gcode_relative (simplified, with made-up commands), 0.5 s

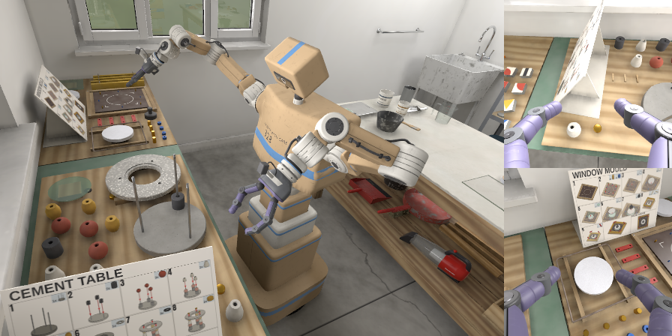R 508 -599 1106, 66 -38 -64, -50 -86 0, 63, tips 0 -40 146, 0 40 146. L 511 376 1105, 77 -1 -64, -1 -100 0, 60, tips 0 38 146, 0 -38 146. Base. Camera 809 801 1634, -48 -65 -59, -84 54 8

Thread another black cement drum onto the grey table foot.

T1 G91 G1 X0.1 Y0.6 Z0.3 A0.0 B0.0 C0.0 S63.7
T2 G91 G1 X0.1 Y0.3 Z-0.1 A0.0 B0.0 C0.0 S60.2
M100 (base) -6.1 -28.5 6.7
